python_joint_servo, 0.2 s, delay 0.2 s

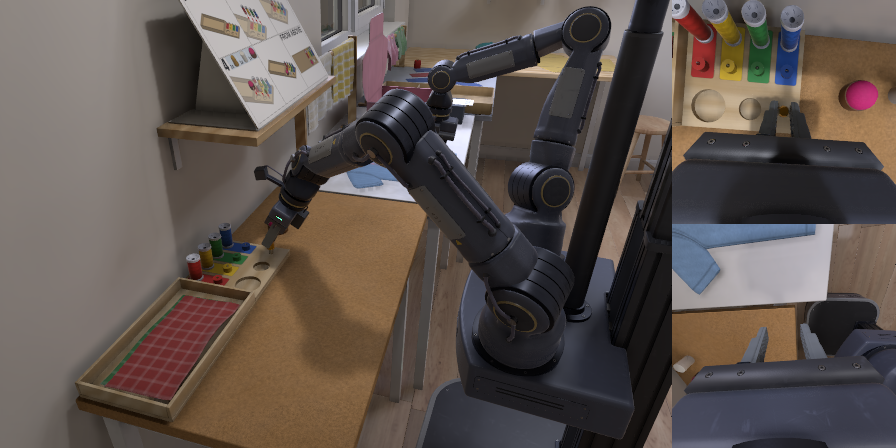R joints -31 -6 -38 115 -25 64 87, 344 -323 892, 9 0 -100, -99 -9 -9, 46. L joints -15 44 8 87 -59 42 -117, 613 71 814, 49 5 -87, 9 -100 -1, 17. Torso joints 363. Base. Camera 104 907 1405, 33 -80 -50, -93 -37 -1
right.servo_j([-0.549, -0.107, -0.668, 2.000, -0.442, 1.124, 1.517])
right.gripper.move(0.046)
left.servo_j([-0.263, 0.770, 0.144, 1.514, -1.033, 0.735, -2.047])
left.gripper.move(0.017)
torso.move(0.363)
base.move(0.000, 0.000, 0.000)

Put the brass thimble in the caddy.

left.servo_j([-0.264, 0.784, 0.133, 1.521, -1.047, 0.716, -2.027])
left.gripper.move(0.014)
